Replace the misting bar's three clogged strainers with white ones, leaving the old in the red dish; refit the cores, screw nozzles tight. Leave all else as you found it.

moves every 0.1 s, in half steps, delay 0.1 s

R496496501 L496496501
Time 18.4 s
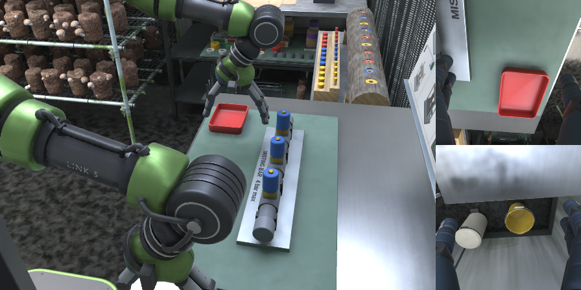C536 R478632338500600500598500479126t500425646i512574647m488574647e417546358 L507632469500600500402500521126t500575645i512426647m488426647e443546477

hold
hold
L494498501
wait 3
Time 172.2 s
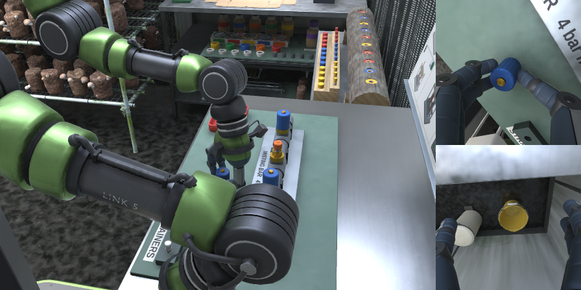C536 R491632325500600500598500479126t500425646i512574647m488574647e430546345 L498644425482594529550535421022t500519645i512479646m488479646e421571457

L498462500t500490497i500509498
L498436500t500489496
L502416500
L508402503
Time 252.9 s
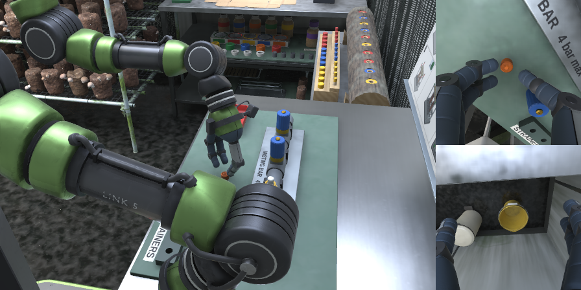C536 R491632325500600500598500479126t500425646i512574647m488574647e430546345 L499641431498600503553504415025t500521645i512479647m488480646e408577467

L495530503
L495532503t500496500i500505500m500504500
L498522502
Lt500496500i500506500m500505500
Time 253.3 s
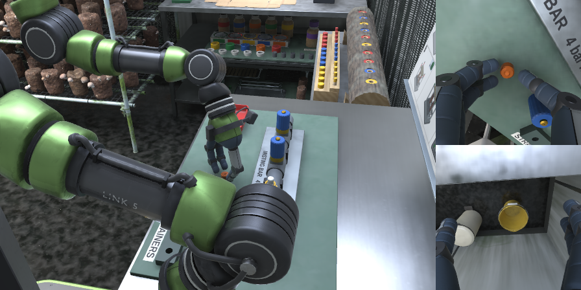C536 R491632325500600500598500479126t500425646i512574647m488574647e430546345 L499645431498600503553504415023t500521645i512480647m488480646e408577467

L500502500t500496500i500506500m500505500
Lt500496500i500505500m500505500
Lt500496500m500504500
Lt500499500i500502499m500501500
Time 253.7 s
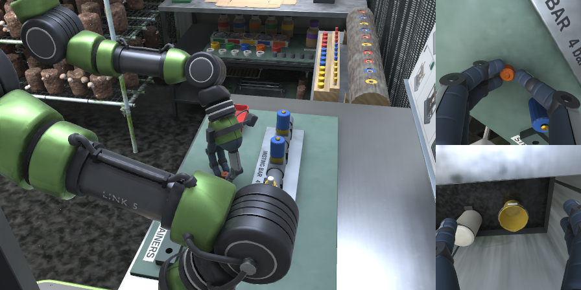C536 R491632325500600500598500479126t500425646i512574647m488574647e430546345 L499647431498600503553504415012t500516645i512487647m488487647e408577467

Lt500497498i500504498m500501499
hold
Lt500495499i500505499m500503499
hold
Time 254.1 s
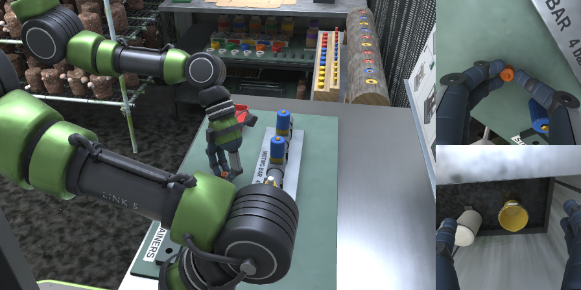C536 R491632325500600500598500479126t500425646i512574647m488574647e430546345 L499647431498600503553504415010t500515645i512488647m488487646e408577467

L498492500t500496499
L498480502
L498456500i500505498
L500428500
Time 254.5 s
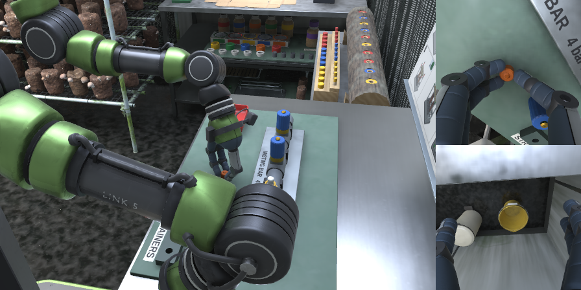C536 R491632325500600500598500479126t500425646i512574647m488574647e430546345 L499646431498600503553504415010t500515645i512488647m488488646e408577467

L503408492
L511398482
L525402464
L541416442
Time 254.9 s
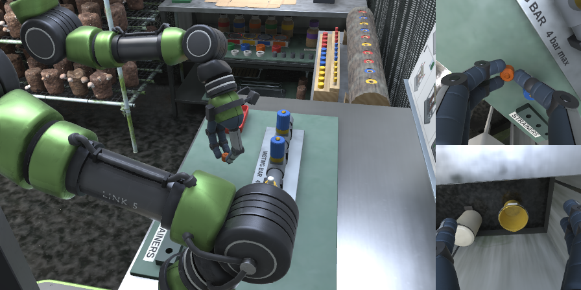C536 R491632325500600500598500479126t500425646i512574647m488574647e430546345 L500630429498600503553504415010t500515645i512488647m488488646e408577467

L556438423
L568462404
L572480399
L570492401
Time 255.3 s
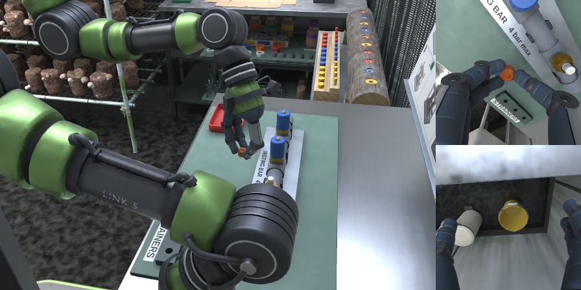C536 R491632325500600500598500479126t500425646i512574647m488574647e430546345 L509621418498600503553504415010t500515645i512488647m488488646e419572461

L557496417
L541498440
L522498465
L509498483498500498500
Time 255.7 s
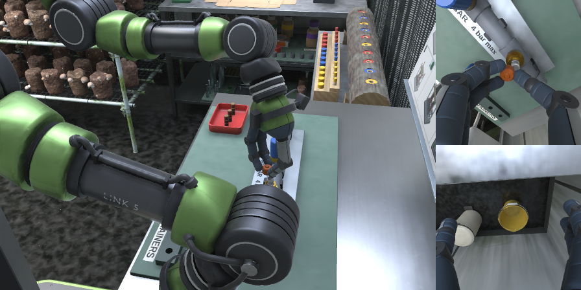C536 R491632325500600500598500479126t500425646i512574647m488574647e430546345 L520620402497600504553505415010t500515645i512488647m488488646e432563452

hold
hold
hold
hold
hold
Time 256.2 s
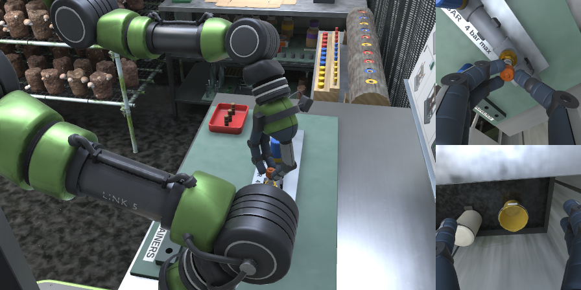C536 R491632325500600500598500479126t500425646i512574647m488574647e430546345 L521620401498600503553504415010t500515645i512488647m488488646e434562450

hold
L497498504
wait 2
L499506504
L499512504
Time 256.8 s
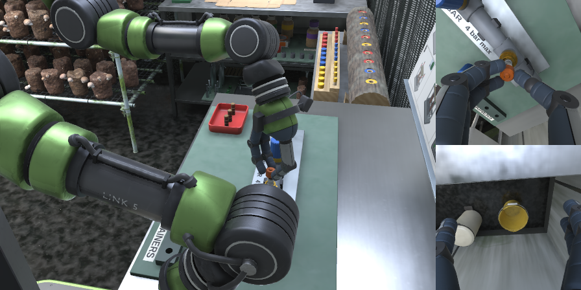C536 R491632325500600500598500479126t500425646i512574647m488574647e430546345 L521620401498600503553504415010t500515645i512488647m488488646e434562451

L500516502
L498516502t500497499i500503499m500501500
L498512502t500499500i500501500
Lt500501500i500499500m500499500
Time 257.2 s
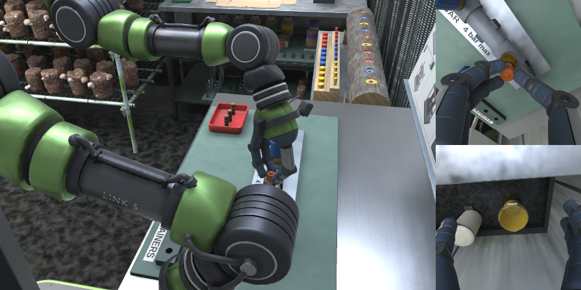C536 R491632325500600500598500479126t500425646i512574647m488574647e430546345 L521623401498600503553504415010t500515645i512488647m488488646e434562451

Lt500502500i500498500m500498500
Lt500504500i500497500m500496500
Lt500505500i500496500m500495500
Lt500505500i500493500m500494500
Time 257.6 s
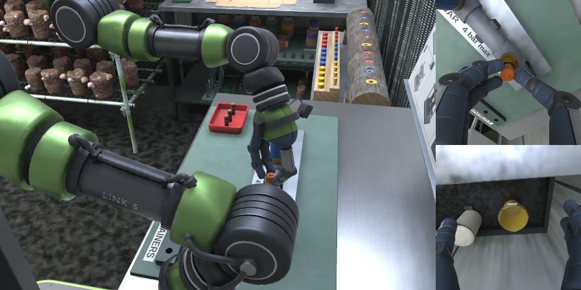C536 R491632325500600500598500479126t500425646i512574647m488574647e430546345 L521624401498600503553504415015t500518645i512485647m488485646e434562451

Lt500503500
Li500496499
L498492502
L498482502m500499500
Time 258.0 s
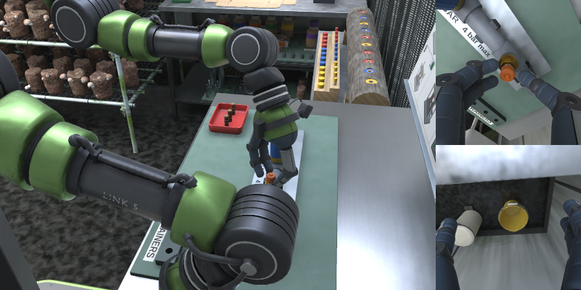C536 R491632325500600500598500479126t500425646i512574647m488574647e430546345 L521624401498600503553504415024t500522645i512480647m488480646e434562451

L493472503
L487470506
L474474512504500503500t500507500i500494500m500493500
L458480519511500506500
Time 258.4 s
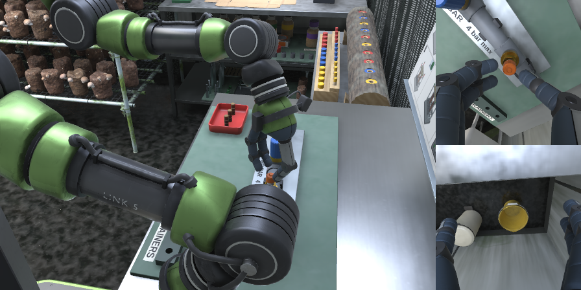C536 R491632325500600500598500479126t500425646i512574647m488574647e430546345 L520620402498600503553504415025t500522645i512479646m488479647e433563451

L436488527520500514500t500505500
L414496538529500517500
L404508540533500522500
L408526539533500520500
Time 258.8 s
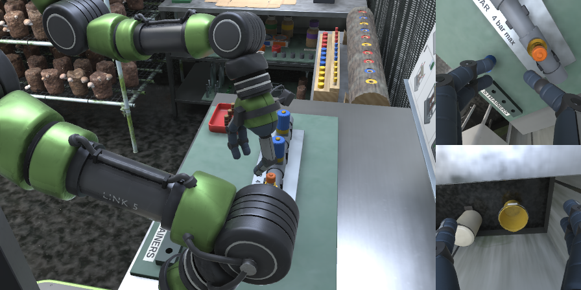C536 R491632325500600500598500479126t500425646i512574647m488574647e430546345 L509618407491598515552518416037t500528645i512473646m488473647e428566452

L425546534527500517500
L445566525
L465572516
L482560509
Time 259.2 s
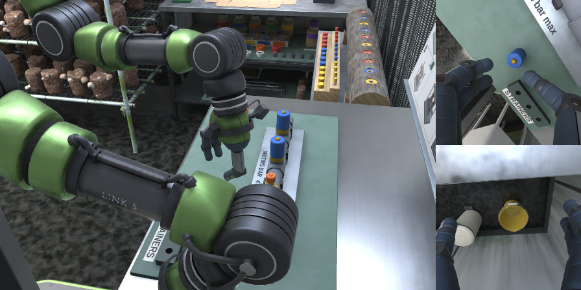C536 R491632325500600500598500479126t500425646i512574647m488574647e430546345 L498625412483594528550533420038t500528645i512473646m488473647e422569452

L491538505
L495518503
hold
hold
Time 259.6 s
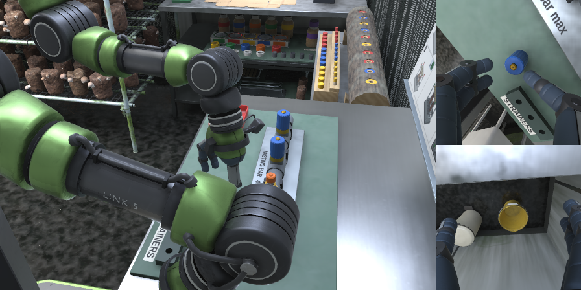C536 R491632325500600500598500479126t500425646i512574647m488574647e430546345 L495633413482594529549534420038t500528645i512473646m488473647e421570453

hold
L498508502
L498520502
L498538502
L498548502
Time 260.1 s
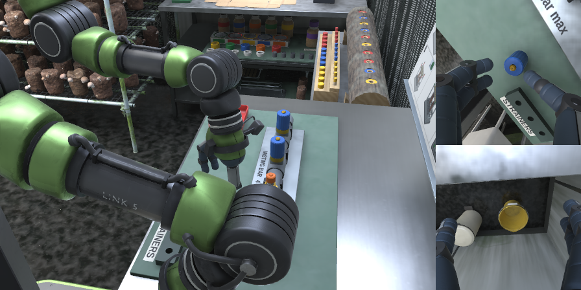C536 R491632325500600500598500479126t500425646i512574647m488574647e430546345 L495635413482594529550534420038t500528645i512473646m488473647e421570453

L498546502500498500500
L497538504t500496500i500504500m500504500
L497522504500500500500t500492500i500507500m500507500
Lt500496499i500502499m500503499
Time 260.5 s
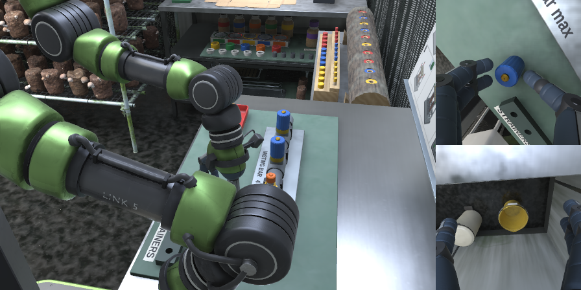C536 R491632325500600500598500479126t500425646i512574647m488574647e430546345 L495642413482594529550534420037t500528645i512473646m488473647e422569452

Lt500498500i500502500m500502500
Lt500495500i500504500m500505500
Lt500496501i500504501m500504501
Lt500501500i500499500m500505500
